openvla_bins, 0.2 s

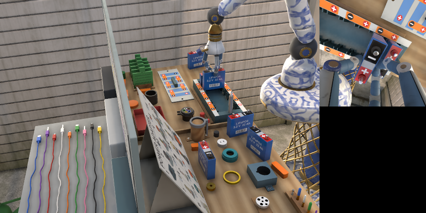R 251 -166 1542, 6 86 50, -8 -50 86, 18, tips 0 -29 146, 10 8 142, 0 8 145. Base. Camera 838, -5 -84 -54

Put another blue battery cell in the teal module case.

129 131 130 128 128 128 6 128 128 128 128 128 128 127 127 128 128 128 128
